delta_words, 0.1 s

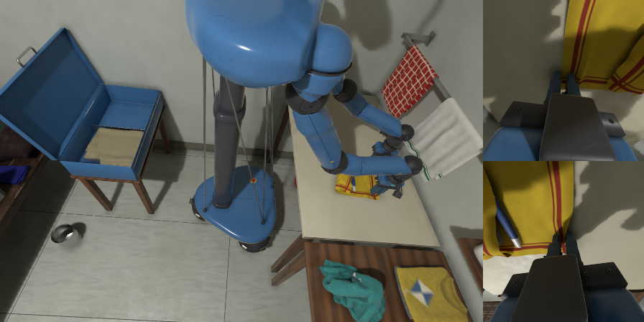R 718 922 527, -7 100 1, 100 7 -7, 14. L 759 922 700, -7 100 1, -98 -7 21, 14. Base. Camera 1215, 8 81 58, 99 -10 0

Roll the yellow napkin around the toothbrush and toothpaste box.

R left 1 down 1 tipaway 0 close 3 L left 1 down 1 away 1 tipaway 0 close 3 B500500500
